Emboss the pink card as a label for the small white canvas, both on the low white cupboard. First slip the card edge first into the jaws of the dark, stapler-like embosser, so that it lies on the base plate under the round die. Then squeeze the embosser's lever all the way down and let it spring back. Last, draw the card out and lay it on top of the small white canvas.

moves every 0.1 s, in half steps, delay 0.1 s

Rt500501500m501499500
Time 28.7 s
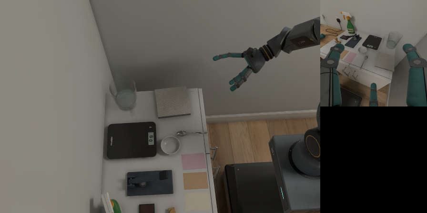C561 R554759426416545471488537592142t500418647i571541647m429541647e622671396

Rt500502500m505497501
Rt500508502m513493504
Rt500509503m513492504
Rt500509502m512493503
Rt500507501m509495501
Rt500505500m506497500
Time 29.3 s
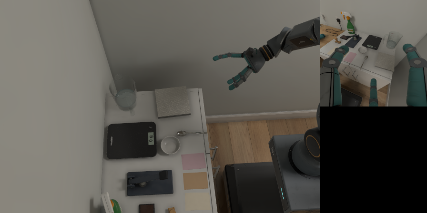C561 R554759426416545471488537592129t500429649i571541647m444532651e622671396

Rt500506500m506497499
Rt500507500m506497499
Rt500507500m505497499
Rt500507500m506497499
Rt500507499m506497498
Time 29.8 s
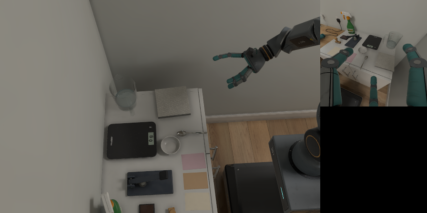C561 R554759426416545471488537592116t500439649i571541647m453527650e622671396

Rt500507499m505497498
Rt500506498m505497498
Rt500507498
R498498499t500504499
R498494493502498497500t500504499
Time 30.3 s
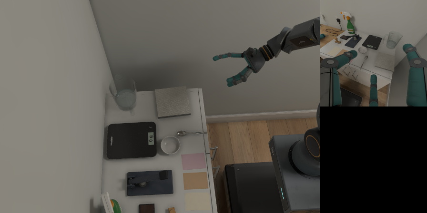C561 R554759426416545471488537592103t500450647i571541647m460523647e622671396

R494488485507496495500
R488478473513492490500t500501500
R481470459520488485500
R475458444528484481500
R471450433532482479500
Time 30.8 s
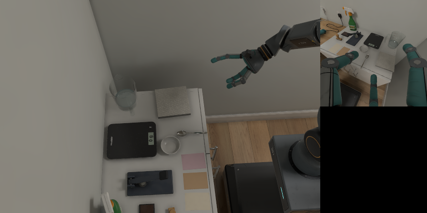C561 R552756422420552470485531594101t500452647i571541647m460523647e622669389

R467444425536482480500
R466440421539482483500
R465436416542482485500
R465434413544482489500
R462430406543482494500
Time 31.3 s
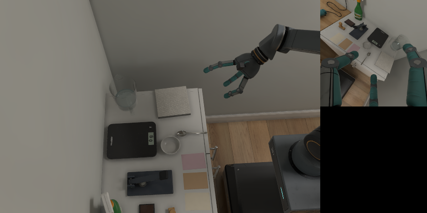C561 R546745406432569477476508597101t500452647i571541647m461523647e627663367

R461426402544484499500
R460424396543484507500
R458422392540486514500
R458422392536486519500
R460422394530486524500
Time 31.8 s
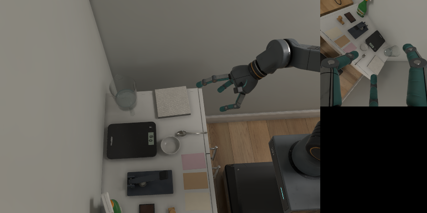C561 R538731386433573492466478591101t500452647i571541647m461523647e642663351

R463428402524486524500
R467436413517488524500
R474452436511492519500
R482468455504494514500
R489482476
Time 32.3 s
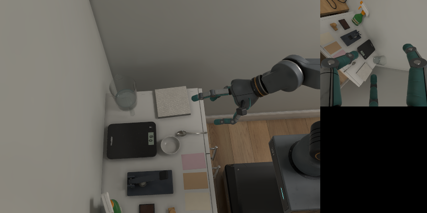C561 R531718369423564497464459584101t500452647i571541647m461523647e653664351

hold
hold
hold
R500500500502500501500
hold
hold
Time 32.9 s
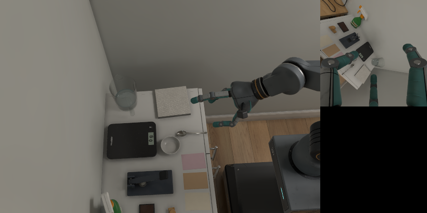C561 R530716367421562497464458583101t500452647i571541647m461523647e654665352

hold
hold
hold
hold
R498500503
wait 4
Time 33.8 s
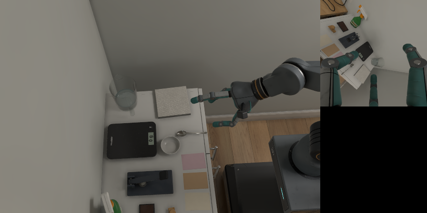C561 R529716367421561497464458583101t500452647i571541647m461523647e654665352

R499502502
R499510502e500510500
R500518500e500520500
R500528500e500530500
R500536500e500538500
R499544502e500546500
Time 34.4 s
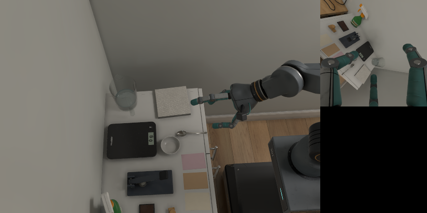C561 R530719367421561497464458583101t500452647i571541647m461523647e654667352

R499552502e500552500
R499560502e497554500
R499566502e497554500
R500562500e497554500
R500558500e500554500
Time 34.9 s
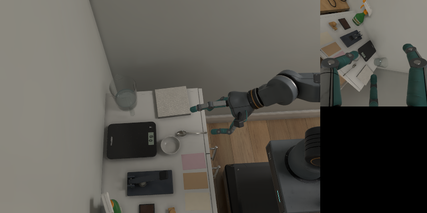C561 R530731367421561497464458583101t500452647i571541647m461523647e654677352

R500554500e500554500
R499550502e500554500
R499552502e500554500
R499554502e498554499
R499554502e500554500
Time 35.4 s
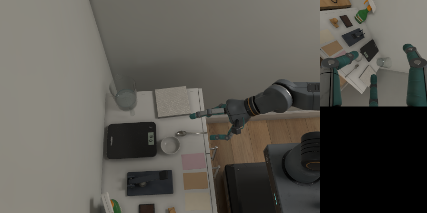C561 R530742367421561497464458583101t500452647i571541647m461523647e654688352

R499554502e500554500
R499552502e500554500
R500552500e500554500
R500552500e500554500
R498552499e500554500
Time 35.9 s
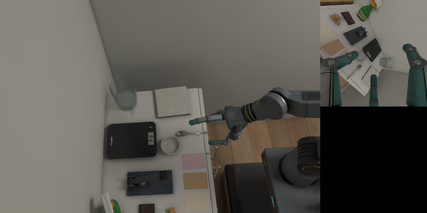C561 R530753367421561497464458583101t500452647i571541647m461523647e654699352

R497552500e500554500
R499554502e498554499
R499554502e500554500
R500554500e500554500
R500554500e500554500
